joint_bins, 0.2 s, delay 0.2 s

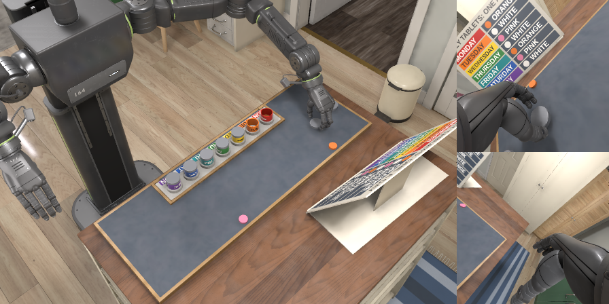R joints -7 120 25 114 102 -61 39, 472 -317 311, 0 0 -100, 100 0 0, 81, tips 13 -10 103, 18 89 104, 3 90 105, -11 90 102, -24 88 86. L joints 83 70 -96 77 90 -40 1, 583 461 44, 0 0 -100, -99 11 0, 44, tips 13 -11 104, 20 -68 106, 5 -67 105, -8 -34 56, -18 -33 50. Torso joints 725. Camera 1142 -370 1106, -48 40 -78, 67 74 -3

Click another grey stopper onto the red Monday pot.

128 128 128 128 128 128 128 255 128 128 128 128 128 128 128 128 128 128 128 128 128 128 128 128 128 128 128 128 128 128 102 128 128 128 128 131 128 128 129 128 128 128 128 128 128 128 128
